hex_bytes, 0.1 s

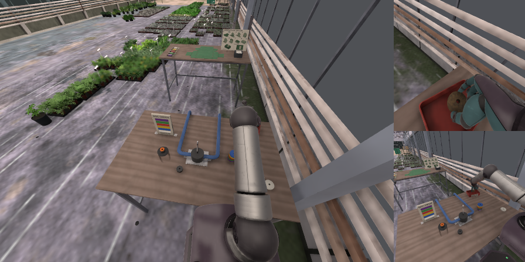R 408 718 706, -5 96 27, 98 0 18, 29, tips 12 17 124, 16 77 125, 7 46 62, -10 44 55, -22 42 50. Base. Camera 777, 0 75 66, 100 0 0

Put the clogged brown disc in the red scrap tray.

7EC800857800800800D9F800800800800800800800800800800800800800800800800800800
